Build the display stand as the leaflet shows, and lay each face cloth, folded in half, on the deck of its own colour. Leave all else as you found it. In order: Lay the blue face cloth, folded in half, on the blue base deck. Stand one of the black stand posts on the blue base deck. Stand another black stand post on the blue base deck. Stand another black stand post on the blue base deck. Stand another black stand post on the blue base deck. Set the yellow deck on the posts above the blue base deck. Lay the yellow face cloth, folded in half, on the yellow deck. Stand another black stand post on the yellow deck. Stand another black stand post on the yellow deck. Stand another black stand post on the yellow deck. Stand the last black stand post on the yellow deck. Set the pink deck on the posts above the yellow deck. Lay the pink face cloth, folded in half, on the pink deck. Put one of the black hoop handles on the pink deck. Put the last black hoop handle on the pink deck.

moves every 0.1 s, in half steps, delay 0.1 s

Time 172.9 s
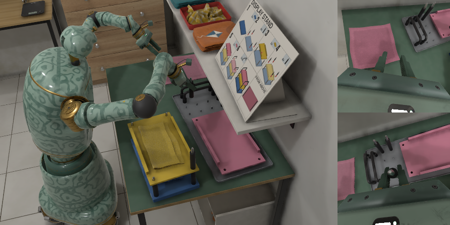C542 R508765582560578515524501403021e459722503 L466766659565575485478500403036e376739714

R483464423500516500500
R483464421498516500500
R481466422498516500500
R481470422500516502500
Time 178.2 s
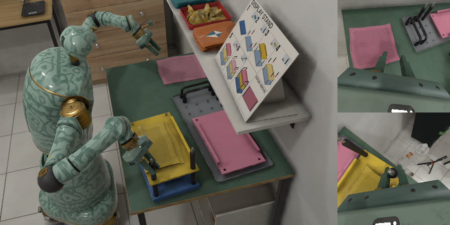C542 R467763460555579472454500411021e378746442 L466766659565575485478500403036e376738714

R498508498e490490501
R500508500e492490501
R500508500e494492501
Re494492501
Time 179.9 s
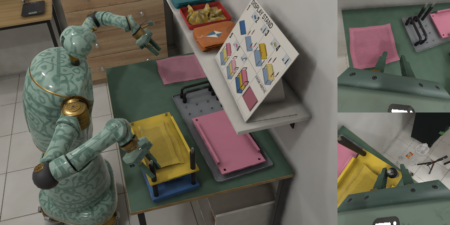C542 R467766460555579472454500411036e375741442 L466766659565575485478500403036e376738714

R494486503
R489476505
R485468508e494480503
R479460510e494480503
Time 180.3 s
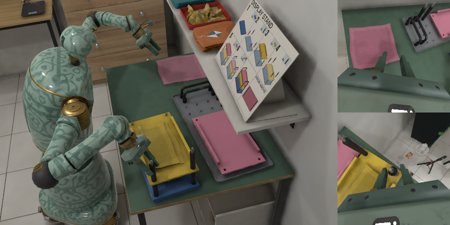C542 R466762461555579472454500411036e375741442 L466766659565575485478500403036e376738714

R477454513
R479454514
R484454516e506474503
R491456525505506506500e526464501
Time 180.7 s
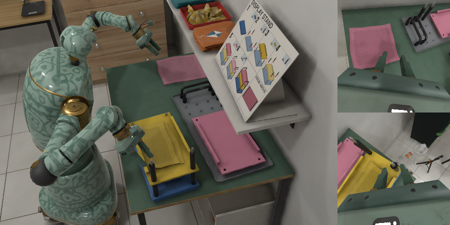C542 R461752464555579472454500411036e375737442 L466766659565575485478500403036e376738714

R498460536510510513500e555456502
R507468542512512515500e569464502
R511474541512512513500
R511478541512510513500
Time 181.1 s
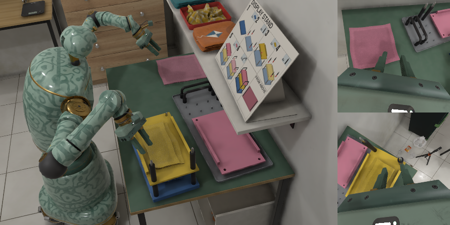C542 R461745471547584473448501414036e385729443 L466766659565575485478500402036e376738714

R510478539512512513500e554462514
R511476541512512513500e533440520
R511474543512510513500e523430528
R514470551514512515500e526426535
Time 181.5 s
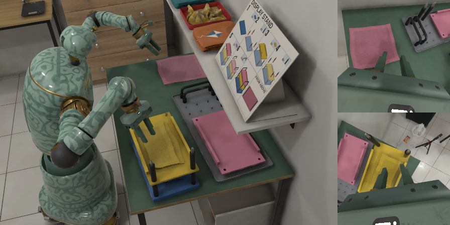C542 R463739481533592478440503420036e397720446 L466766659565575485478500403036e376738714

R517466560516516516500
R517464564516516518500
R517462564516516520500
R514466557516514516500
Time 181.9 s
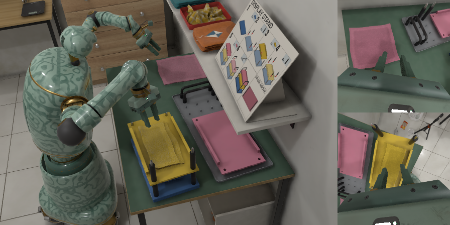C542 R467732494517597485430501429036e404703456 L466766659565575485478500402036e376738714

R511472547513512513500
R508480533509508509500
R504488522507504505500
R501494510
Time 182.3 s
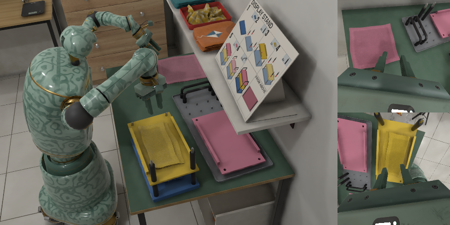C542 R469727503506600493424500435036e411694465 L466766659565575485478500403036e376738714

R500496502
hold
hold
hold
B500494500
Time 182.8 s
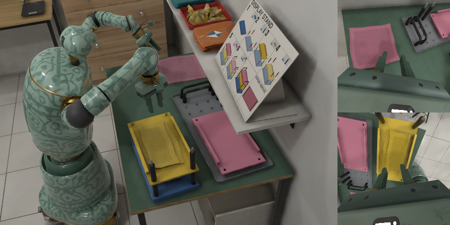C542 R469726504506600494424500435036e411694466 L466766659565575485478500403036e376738714

B501480500
B503465500
B504456500
B503454500
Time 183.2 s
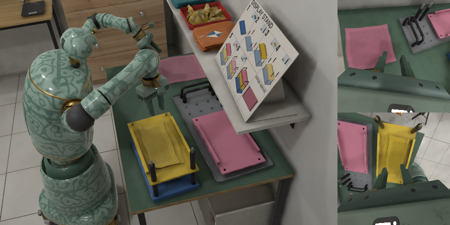C542 R471726497506600493424500435036e414694458 L468766652565575485478500403036e379738706

B503460500
B502472500
B501488500
hold
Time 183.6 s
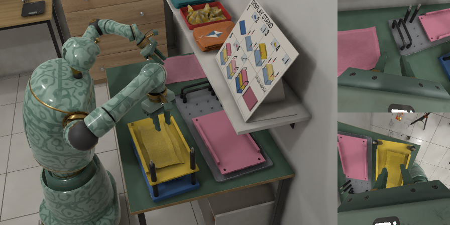C542 R476727480506600494424501435036e419694441 L473766635565575485478500403036e384738689

hold
hold
hold
hold
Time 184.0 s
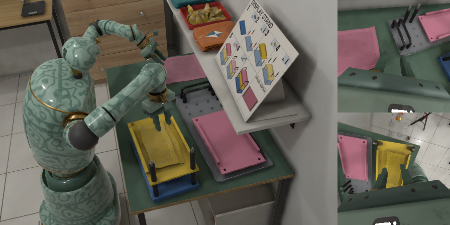C542 R477726479506600494424500435036e419694441 L473766635565575485478500403036e384738689

hold
hold
hold
L505500493500498500500
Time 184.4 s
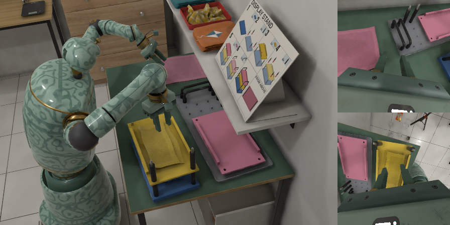C542 R477726479506600494424500435036e419694441 L473766634565575485478500403036e384738689

L514500484500496498500
L527502471500492498500
L537504458500488498500
L548504446500484496500
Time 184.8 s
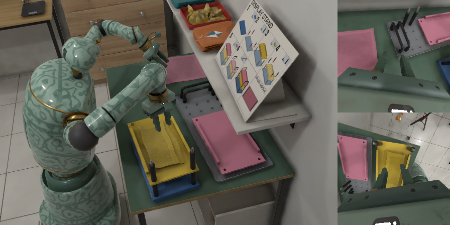C542 R477726479506600494424500435036e419694441 L478766630566574488482500402036e389738687

L554504440499482494500
L555506437499482494500
L555506437499482494500
L556504439499482494500
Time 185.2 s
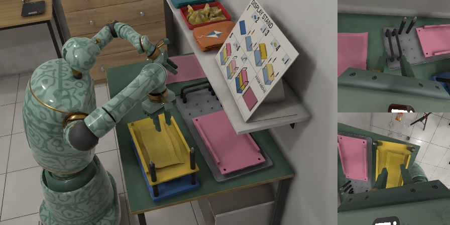C542 R477726479506600494424500435036e419694441 L490768617569572497496500400036e408736679

L556506443501484494500
L553508450502486496500
L552512458500488498500
L553512468500490498500e541500451
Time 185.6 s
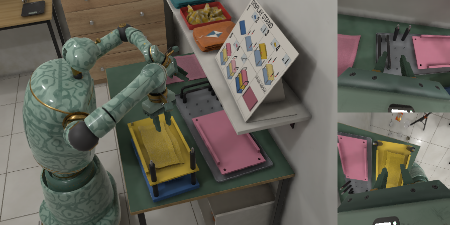C542 R477726479506600494424500435036e419694441 L503770605571570506508500400036e424735665

L552514476500492498500
L552516478500494498500
L552516478500494498500
L550516480500494498500
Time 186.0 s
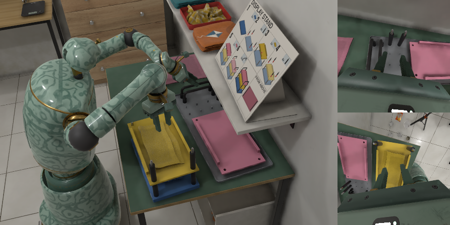C542 R477726479506600494424500435036e419694441 L515774599571570510514500401036e433736654

L550516480500494498500
L548514480500494498500
L542512483500494498500
L535510486500496498500
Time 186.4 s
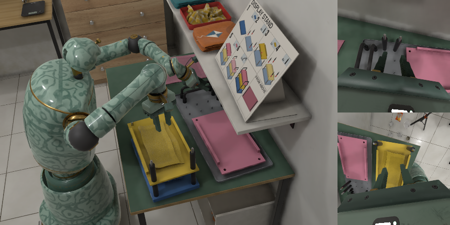C542 R477726479506600494424500435036e419694441 L524778595571569513518500402036e439739643

L527506489500496498500
L517504494
L510502497
L504500500500500500500
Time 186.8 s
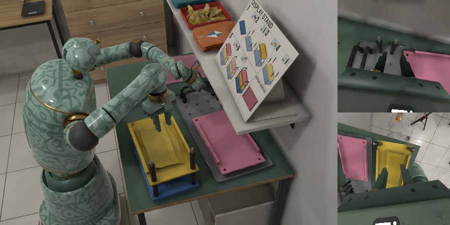C542 R477726479506600494424500435036e419694441 L531780592571569516521500402036e442741636

hold
hold
L502502502
L506506503
L514514502
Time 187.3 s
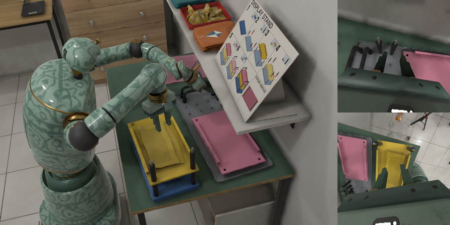C542 R477726479506600494424501435036e419694441 L532780592571569516521500402036e442741635

L521518504
L523522505
L525524507
L525524505
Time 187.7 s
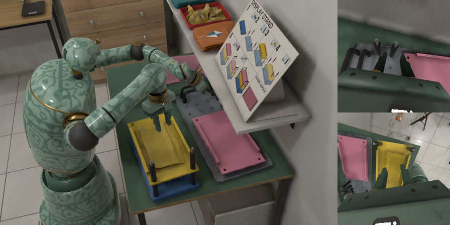C542 R477726479506600494424500435036e419694441 L536784593571569516521500402036e443744632

L525522505
L525522505
L523522505
L521522506
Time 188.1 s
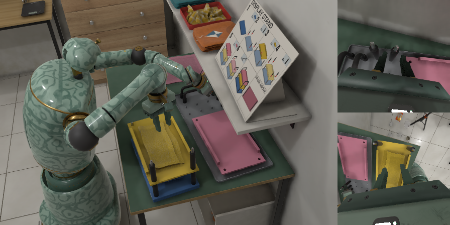C542 R477726479506600494424500435036e419694441 L542789594571569516521500402036e444748627

L521520506
L516514502
L512510503
L508506501
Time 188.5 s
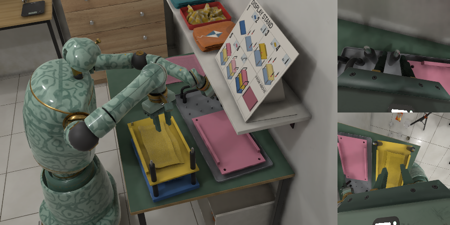C542 R477726479506600494424500435036e419694441 L547795595571569516521500402036e445751622

L504504502
hold
hold
hold
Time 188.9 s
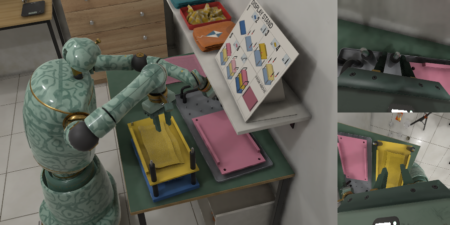C542 R477726479506600494424500435036e419694441 L548796596571568515521500402036e445751620

L500498500500500500464
hold
L498498500
hold
hold
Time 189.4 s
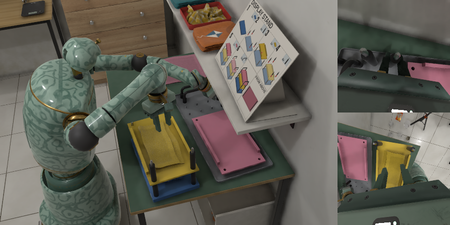C542 R477726479506600494424500435036e419694441 L548796596571569515521500402021e445751620

hold
L498494500
L498490500
L496482498e499484506
L490476497
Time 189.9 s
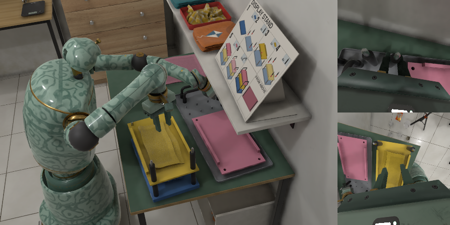C542 R477726479506600494424500435036e419694441 L548795596571569516521500402021e445751620

L475474495
L463474492
L455474491
L448472488
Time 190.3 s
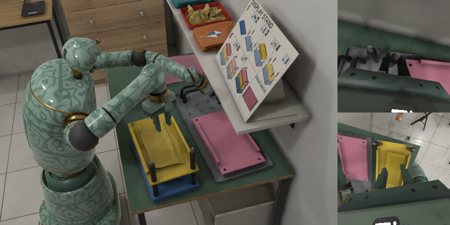C542 R477726479506600494424500435036e419694441 L543790595571568515521500402021e444747626

L446466482500504500500
L445460478500506500500
L445456478500508500500e489468531
L443454476500508500500
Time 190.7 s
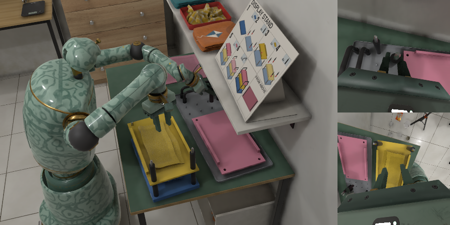C542 R477726479506600494424500435036e419694441 L532783591572568514519500402021e442743636

L443452474500510502500
L445448474500512502500
L448446472500516500500
L448442470500518500500
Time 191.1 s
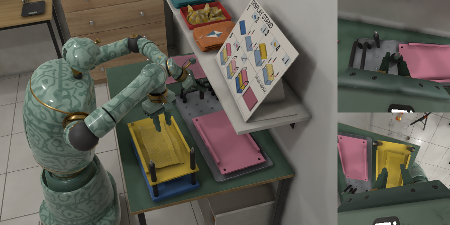C542 R477726479506600494424500435036e419694441 L520772586573568508511500401021e439736641

L448442470500520500500
L448444468500522500500
L448450464500522502500
L447460458500524502500
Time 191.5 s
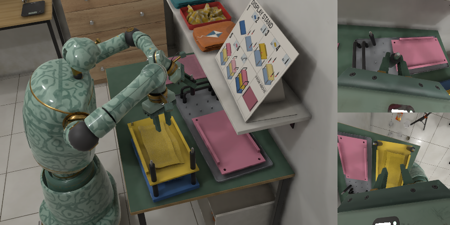C542 R477726479506600494424500435036e419694441 L508760579573568497496500400021e437729645

L444474448500528500500
L441486444500532500500
L441490442500532500500
L443496440498530500500e502498496
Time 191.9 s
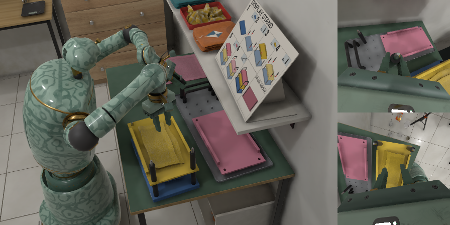C542 R477726479506600494424500435036e419694441 L498754570571568484478500402021e435726646

L449502443500528500500e503498492
L454506451500524500500
L461510458500518500500
L470510465500514500500
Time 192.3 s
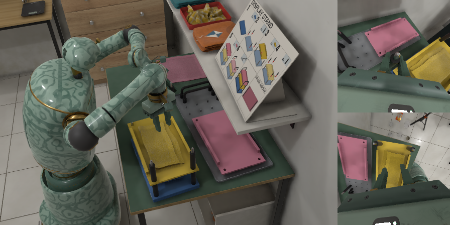C542 R477726479506600494424500435036e419694441 L485754556566568467455500410021e436726645

L477510472500512502500
L482506480500510500500
L488504487498506500500
L493502493
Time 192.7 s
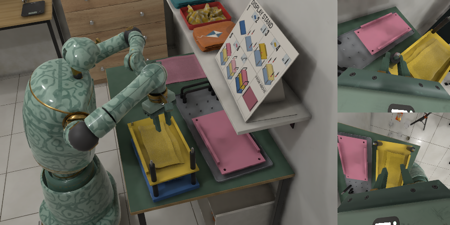C542 R477726479506600494424500435036e419694441 L479756550562568461447500415021e437728642

L496500496500502500500
hold
hold
L498502500
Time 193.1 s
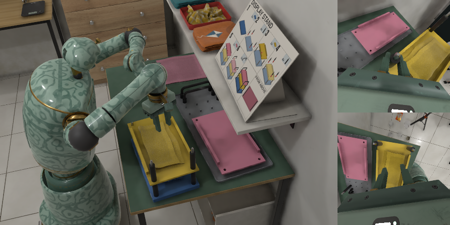C542 R477726479506600494424500435036e419694441 L478757549561568460446499416021e438728642

L498506498
L498510498
L496512500
L496512500
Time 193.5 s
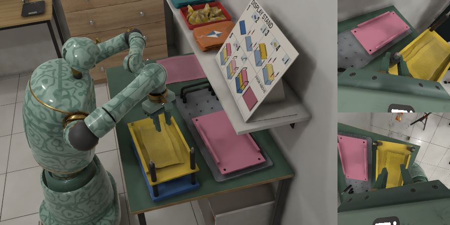C542 R477726479506600494424500435036e419694441 L478758548561568460446499416021e438729642

L498512500
L498510500
L498508500
L498508500
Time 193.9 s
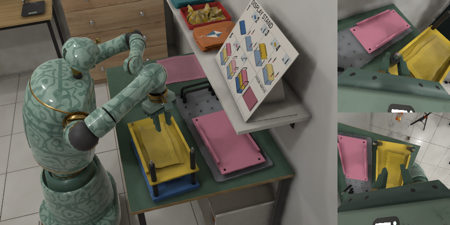C542 R477726479506600494424500435036e419694441 L478761548561568460446499416021e438731642

L500508500
L500506500
L498504500
hold
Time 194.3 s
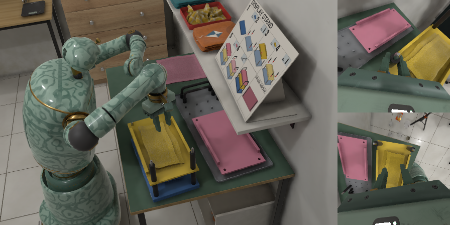C542 R477726479506600494424500435036e419694441 L478763548561568460446499416021e438732642

hold
hold
L500502500
L500504498
L500506498
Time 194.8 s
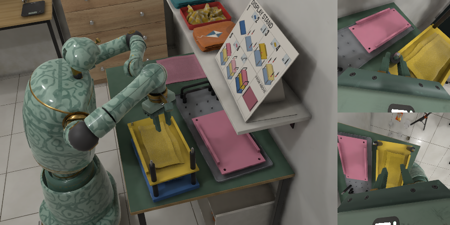C542 R477726479506600494424500435036e419694441 L478763548561568460446499416021e438733642

L498506500
L498506500
L500508500
L500506500
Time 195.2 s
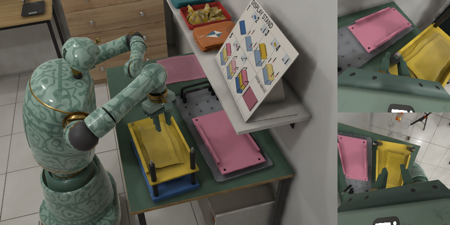C542 R477726479506600494424500435036e419694441 L478765548561568460446499416021e439734642

L500504500
L500504500
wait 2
L500502500
L498500500502500500514
hold
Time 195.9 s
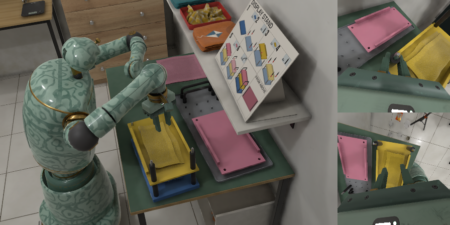C542 R477726479506600494424500435036e419694441 L478766548561568460446499416021e439734642

L498500500500500500500
hold
hold
L500498500
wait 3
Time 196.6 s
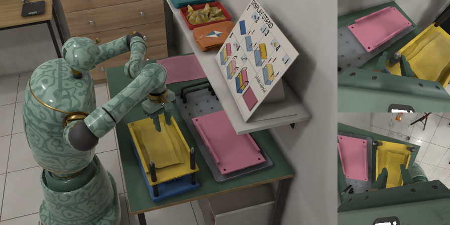C542 R477726479506600494424501435036e419694441 L478766548561568460446499416035e439734642

L492494503
L487486508
L479476514
L470466519
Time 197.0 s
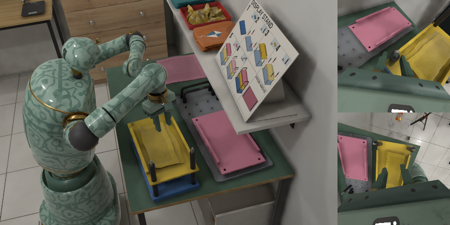C542 R477726479506600494424500435036e419694441 L476764550561568460446499416035e438733643

L464462520
L464460522
L469464526
L477468531500498500500
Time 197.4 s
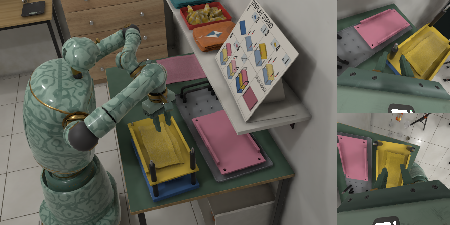C542 R477726479506600494424501435036e419694441 L469756555561568460446499416035e435726648

L495480545500488500500
L512492557500476500500
L528500567500470500500
L534504573500468500500
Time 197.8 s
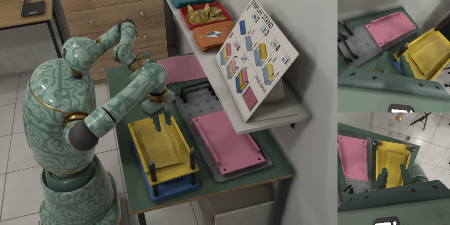C542 R477726479506600494424501435036e419694441 L469752565566568468457499410035e429722654

L538508572500468500500
L542514568500468500500
L549520559502470500500
L556526548502474500500
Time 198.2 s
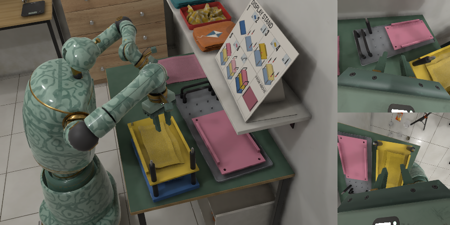C542 R477726479506600494424501435036e419694441 L479755581572568485480499402035e425722660

L559532542500476500500
L559534540500476500500
L557534540500476500500
L557534538500476500500
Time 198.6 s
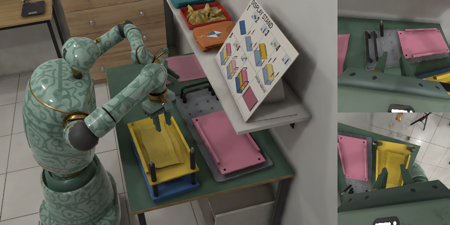C542 R477726479506600494424501435036e419694441 L490762589573569497496500400035e427726659

L558532534500478500500
L560530529500480498500
L557528524500486498500
L556526518500490500500
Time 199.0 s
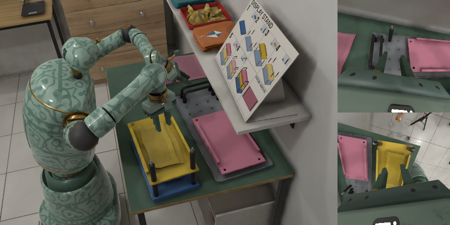C542 R477726479506600494424501435036e419694441 L505770598572569510515499401035e431731656

L556522518500490500500
L556522516500492498500
L552522514502492498500
L546520511500492500500
